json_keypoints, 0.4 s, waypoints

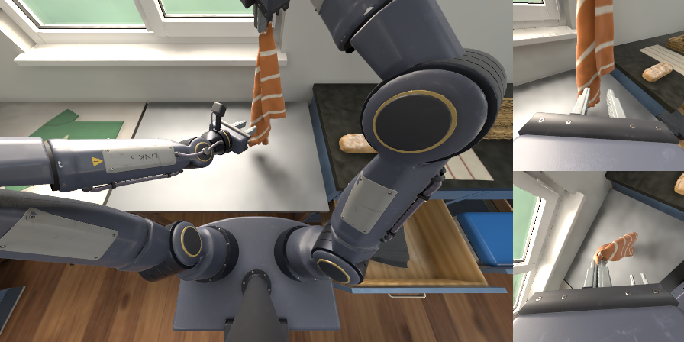R 518 -8 914, 50 0 -87, -71 -58 -41, 2. L 419 27 681, 74 -52 -43, -57 -82 0, 31. Base. Head 0 62. Camera 36 1 1102, 47 0 -88, 0 -100 0
{"right": {"points": [458.0, -8.8, 1017.9, 525.8, -2.0, 918.5, 510.2, -14.8, 909.4]}, "left": {"points": [330.2, 89.6, 731.7, 404.6, 6.4, 680.7, 434.0, 48.6, 680.7]}, "base": [0.0, 0.0, 0.000], "head": [-0.001, 1.083]}

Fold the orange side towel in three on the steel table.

{"right": {"points": [458.5, -9.0, 1017.7, 527.3, -1.5, 918.9, 509.7, -15.9, 908.7]}, "left": {"points": [344.8, 88.4, 724.1, 415.1, 1.0, 675.0, 445.3, 38.8, 674.9]}, "base": [0.1, 0.1, 0.000], "head": [-0.002, 1.083]}
